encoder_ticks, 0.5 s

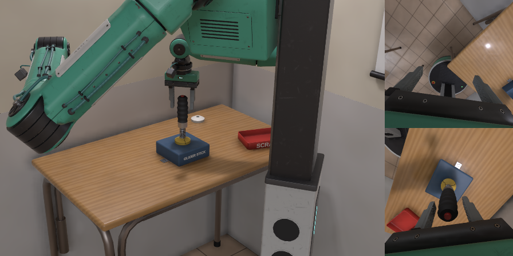R joints -23 28 6 115 28 -92 91, 323 -408 193, 0 0 -100, 99 11 0, 58. L joints 42 27 -65 104 49 -97 64, 492 89 294, 0 0 -100, 0 -100 0, 110. Torso joints 915. Base. Camera -243 1207 869, 28 -87 -41, -95 -31 1
1789,2369,2119,3361,2370,996,3078,58,2521,2356,1305,3231,2601,939,2782,110,915,0,0,2048

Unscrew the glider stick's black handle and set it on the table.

1805,2275,2181,3356,2311,956,3286,58,2520,2356,1304,3231,2601,940,2782,110,916,0,0,2048
